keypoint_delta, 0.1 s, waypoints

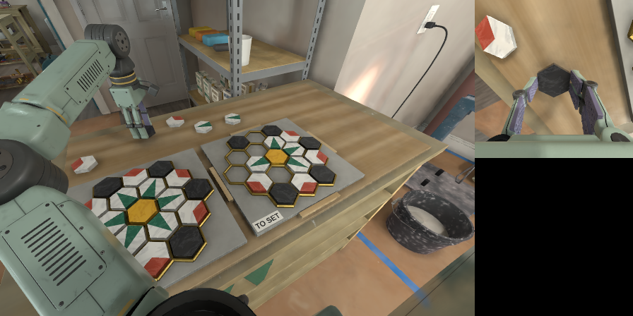R -306 356 522, 0 100 1, 0 1 -100, 57. Base. Head -26 43. Camera 418, 0 69 73, 100 0 0

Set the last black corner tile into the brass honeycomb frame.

R555479469499499493499500508 B500499500 E501500
